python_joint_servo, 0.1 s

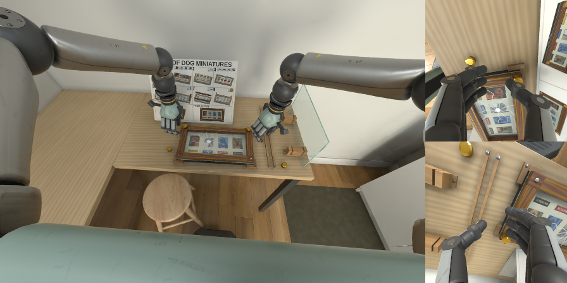R joints 99 31 -113 87 -71 10 32, 577 -190 88, -2 3 -100, -42 91 4, 34, tips 0 -27 145, 23 25 147, 0 25 146, -23 25 146. L joints 107 25 -129 84 -61 20 -47, 591 207 89, -4 1 -100, 96 -26 -4, 33, tips 0 26 145, 23 -25 147, 0 -25 147, -23 -24 146. Torso joints 710. Base. Head 4 54. Camera 129 5 646, 58 4 -82, 7 -100 0
right.servo_j([1.726, 0.541, -1.969, 1.523, -1.239, 0.180, 0.553])
right.gripper.move(0.034)
right.move_thumb(0.000, -0.027, 0.145)
right.move_index(0.023, 0.025, 0.147)
right.move_middle(0.000, 0.025, 0.146)
right.move_ring(-0.023, 0.025, 0.146)
left.servo_j([1.875, 0.434, -2.259, 1.473, -1.064, 0.353, -0.813])
left.gripper.move(0.033)
left.move_thumb(0.000, 0.026, 0.145)
left.move_index(0.023, -0.025, 0.147)
left.move_middle(0.000, -0.025, 0.147)
left.move_ring(-0.023, -0.024, 0.146)
torso.move(0.710)
base.move(0.000, 0.000, 0.000)
head.move(0.070, 0.951)

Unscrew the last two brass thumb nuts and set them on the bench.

right.servo_j([1.708, 0.488, -1.950, 1.445, -1.243, 0.187, 1.014])
right.gripper.move(0.033)
right.move_thumb(0.000, -0.026, 0.145)
right.move_middle(0.000, 0.026, 0.146)
left.servo_j([1.873, 0.396, -2.269, 1.440, -1.059, 0.354, -1.302])
left.move_ring(-0.023, -0.024, 0.147)
head.move(0.068, 0.950)
